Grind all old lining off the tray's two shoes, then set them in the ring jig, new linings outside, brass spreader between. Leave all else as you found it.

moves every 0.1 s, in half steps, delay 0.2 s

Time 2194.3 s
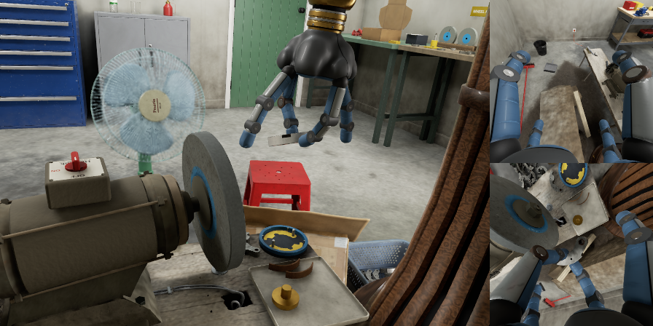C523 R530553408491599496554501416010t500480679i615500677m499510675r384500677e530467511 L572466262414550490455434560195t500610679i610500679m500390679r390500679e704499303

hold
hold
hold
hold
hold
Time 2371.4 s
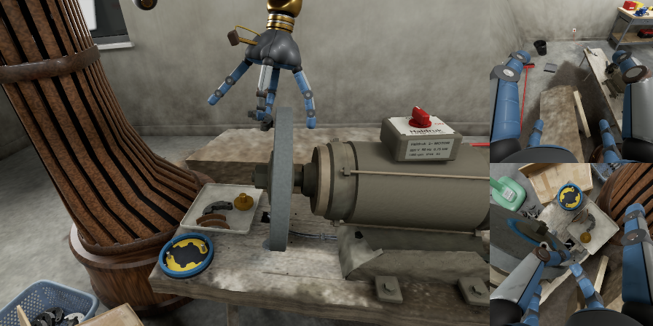C529 R504557411472594479524528593008t500485678i630500671m495513677r385500677e452472356 L532449563578550461505434425195t500610679i610500679m500390679r390500679e399482601

hold
hold
hold
hold
hold
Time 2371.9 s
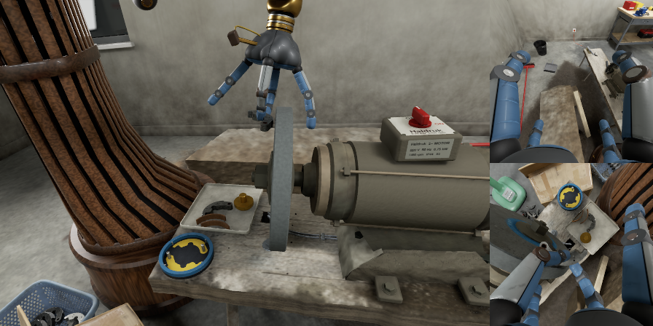C529 R504557411472594479524529593008t500485678i630500671m495513677r385500677e452472356 L532449563578550461505434425195t500610679i610500679m500390679r390500679e399482601

hold
hold
hold
hold
hold
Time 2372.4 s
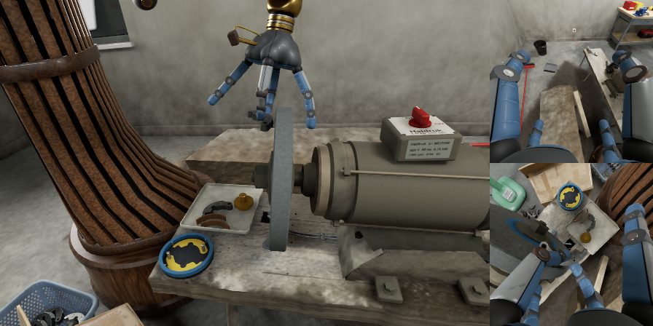C529 R504557411472594479524529593008t500485678i630500671m495513677r385500677e452472356 L532449563578550461505434425195t500610679i610500679m500390679r390500679e399482601

hold
R506500503500500506500
R510500501502500510500
R510500501
hold
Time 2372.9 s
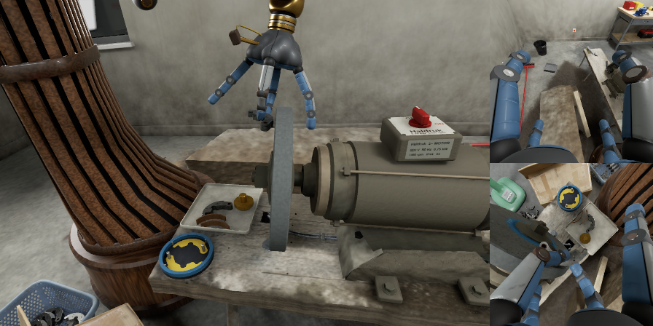C529 R505556411469593479523529593008t500485678i630500671m495513677r385500677e453472358 L532449563578550461505434425195t500610679i610500679m500390679r390500679e399482601

R504500501
hold
R504502501
R506502500
hold
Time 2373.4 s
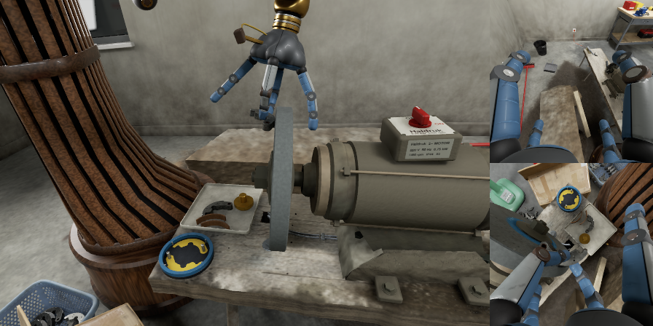C529 R506556411468592479523529593008t500485678i630500671m495513677r385500677e454472358 L532449563578550461505434425195t500610679i610500679m500390679r390500679e399482601

R507500501
hold
R506502503500498500500
hold
hold
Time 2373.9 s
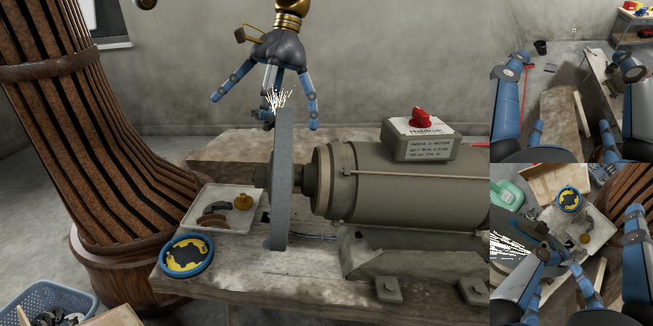C529 R506556410468592479523529593008t500484678i630500671m495513677r385500677e454472358 L532449563578550461505434425195t500610679i610500679m500390679r390500679e399482601

hold
hold
hold
hold
hold
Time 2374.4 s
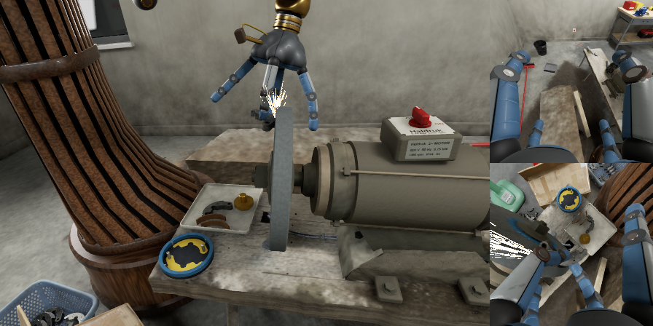C529 R506556410467592479523529593008t500484678i630500671m495513677r385500677e454472358 L532449563578550461505434425195t500610679i610500679m500390679r390500679e399482601

hold
hold
hold
hold
hold
